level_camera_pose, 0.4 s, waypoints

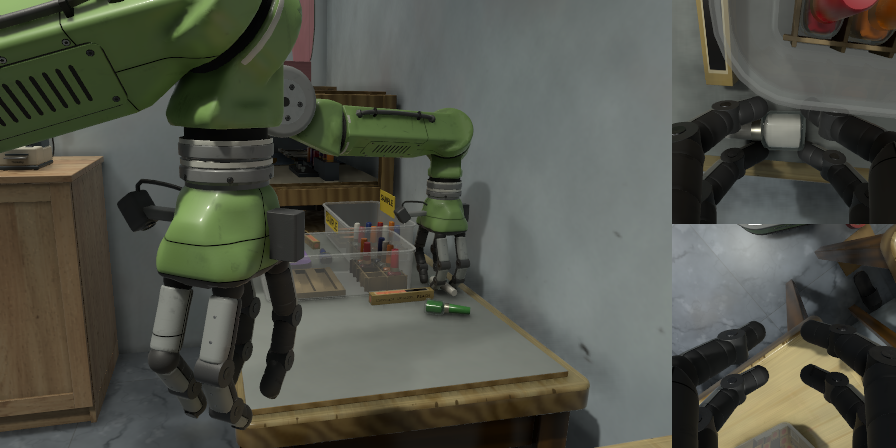R -70 203 337, -1 100 0, 38 0 92, 24, tips 18 -20 147, 18 20 147, -18 20 146, -18 -20 146. L 188 311 885, 0 100 0, -30 0 95, 22, tips 19 19 146, 18 -19 146, -18 -19 146, -18 19 146. Base. Camera 337, 0 23 97, 100 -1 0
R482551334499600500538500592024t500500500i500500500m500500500r500500500 L547578471500600500470500595022t500500500i500500500m500500500r500500500 B500500500

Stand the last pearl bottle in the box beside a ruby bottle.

L550578468500600500470500595020t500499500i500501500m500502499r500498500
